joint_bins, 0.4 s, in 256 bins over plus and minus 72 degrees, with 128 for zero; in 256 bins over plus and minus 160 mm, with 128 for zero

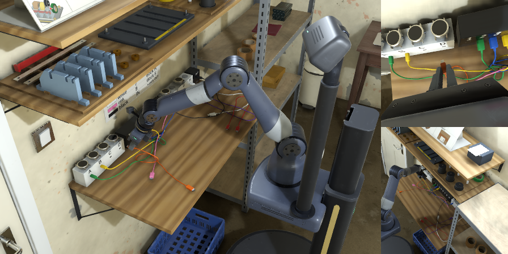R joints -25 43 72 -13 40 26, 634 232 1005, 46 6 -89, 11 -99 0, 12. Torso joints 528. Base. Camera -216 1256 2085, 39 -69 -60, -88 -48 -1

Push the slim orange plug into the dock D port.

129 138 119 121 130 143 0 128 128 128 128
